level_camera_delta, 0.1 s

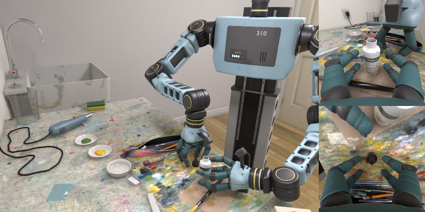R 118 488 729, 0 100 0, -89 0 -45, 45, tips 19 -31 131, 19 31 131, -19 31 131, -19 -30 131. L 146 466 629, -84 19 51, 52 0 86, 56, tips 19 36 131, 19 -36 131, -19 -36 131, -19 36 131. Camera 503, 0 37 93, 100 0 0

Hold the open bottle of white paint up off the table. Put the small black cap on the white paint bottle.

R501500500500500500477t500512500i500488500m500488500r500512500 L499502500500500500477t500488500i500512500m500512500r500488500
